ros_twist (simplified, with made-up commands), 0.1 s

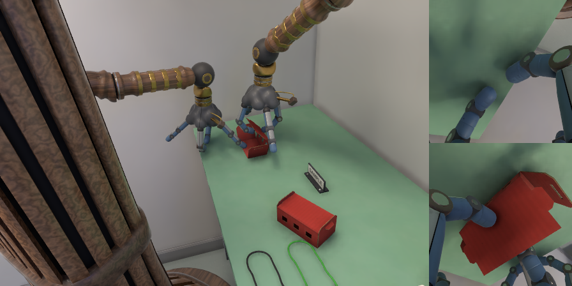R 526 -138 62, -10 10 -99, -70 70 14, 24, tips 0 -21 162, 145 0 159, 0 22 163, -144 0 159. L 442 47 10, -4 12 -99, -93 -37 -1, 25, tips 0 23 163, 148 0 155, 0 -22 163, -146 0 157. Base. Camera -263 -547 576, 68 52 -52, 54 -83 -13

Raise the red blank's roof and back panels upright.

right_twist: {linear: {x: 0.072, y: -0.077, z: 0.049}, angular: {x: 0.00, y: 0.00, z: 0.00}}
right_gripper: {position: 0.024}
right_thumb: {thumb_x: 0.000, thumb_y: 0.000, thumb_z: 0.000}
right_index: {index_x: 0.000, index_y: 0.000, index_z: 0.000}
right_middle: {middle_x: 0.000, middle_y: 0.000, middle_z: 0.000}
right_ring: {ring_x: 0.000, ring_y: 0.000, ring_z: 0.000}
left_twist: {linear: {x: 0.000, y: 0.000, z: 0.000}, angular: {x: 0.00, y: 0.00, z: 0.00}}
left_gripper: {position: 0.025}
left_thumb: {thumb_x: 0.000, thumb_y: 0.000, thumb_z: 0.000}
left_index: {index_x: 0.012, index_y: 0.001, index_z: -0.012}
left_middle: {middle_x: 0.000, middle_y: 0.000, middle_z: 0.000}
left_ring: {ring_x: 0.000, ring_y: 0.000, ring_z: 0.000}
cmd_vel: {linear: {x: 0.000, y: 0.000}, angular: {z: 0.00}}
